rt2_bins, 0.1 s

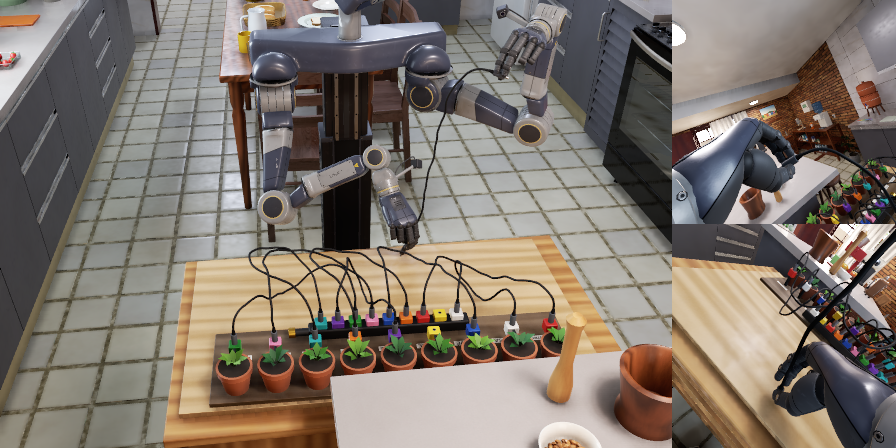R 370 115 61, 2 9 -100, 95 31 4, 11, tips 15 34 124, 24 60 125, 6 60 125, -10 40 66, -21 39 60. L 445 290 556, 50 -56 -66, -66 25 -71, 7, tips 16 -35 124, 25 -58 125, 6 -58 125, -10 -43 56, -22 -41 51. Base. Camera 1816 -194 1125, -82 7 -56, 9 100 -2

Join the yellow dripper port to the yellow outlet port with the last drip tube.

0 128 128 128 128 128 128 248 128 128 128 128 127 128 128 127 128 128 128 128 128 128 128 128 128 128 128 128 128 255 128 128 128 128 128 128 128 128 128 128 128 128 128 128 128 128 128 128
